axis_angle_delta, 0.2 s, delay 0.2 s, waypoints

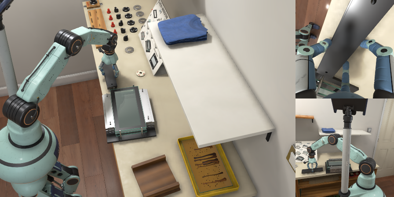R 421 445 38, -7 0 -100, 100 1 -7, 71, tips 0 -42 149, 36 25 148, -36 25 148. Base. Camera 318 -1151 1491, 14 67 -73, 97 -23 -3

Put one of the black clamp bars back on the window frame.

position: 0.0 0.0 0.4; rotation: 0.33 -0.94 0.08 0.1; gripper: 5.5; thumb: 0.0 2.0 -0.4; index: -0.3 -1.0 0.0; middle: 0.3 -0.9 -0.1
base: 0.0 0.0 0.0
